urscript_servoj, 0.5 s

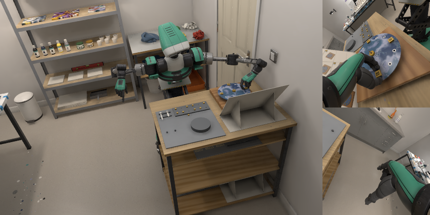R joints 118 106 -71 121 83 -90 32, 400 -475 177, -1 0 -100, 94 -35 0, 70, tips 15 -12 123, 16 102 125, 6 44 74, -10 40 66, -22 39 60. L joints 83 71 -48 66 113 -109 -86, 485 472 78, -1 0 -100, -4 100 0, 27, tips 15 -25 124, 24 -67 125, 7 -67 125, -10 -42 56, -22 -41 51. Torso joints 157. Base. Camera 2097 -416 1246, -80 10 -59, 21 97 -12
servoj([2.0610, 1.8555, -1.2311, 2.1046, 1.4471, -1.5682, 0.5539]) # right
rq_move(69) # right
set_thumb([0.015, -0.012, 0.123]) # right
set_index([0.016, 0.102, 0.125]) # right
set_middle([0.006, 0.044, 0.074]) # right
set_ring([-0.010, 0.040, 0.066]) # right
set_little([-0.022, 0.039, 0.060]) # right
servoj([1.4478, 1.2452, -0.8297, 1.1450, 1.9724, -1.9044, -1.4949]) # left
rq_move(184) # left
set_thumb([0.015, -0.025, 0.124]) # left
set_index([0.024, -0.067, 0.125]) # left
set_middle([0.007, -0.067, 0.125]) # left
set_ring([-0.010, -0.042, 0.056]) # left
set_little([-0.022, -0.041, 0.051]) # left
set_torso([0.157])
set_base([0.000, 0.000, 0.0000])

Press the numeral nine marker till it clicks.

rq_move(70) # right
set_thumb([0.016, -0.012, 0.123]) # right
set_index([0.015, 0.105, 0.124]) # right
set_little([-0.021, 0.039, 0.060]) # right
servoj([1.4626, 1.2365, -0.8145, 1.1816, 1.9767, -1.9100, -1.4393]) # left
rq_move(182) # left
set_index([0.024, -0.069, 0.125]) # left
set_ring([-0.010, -0.041, 0.063]) # left
set_little([-0.022, -0.039, 0.056]) # left
set_base([0.000, 0.000, -0.0003])
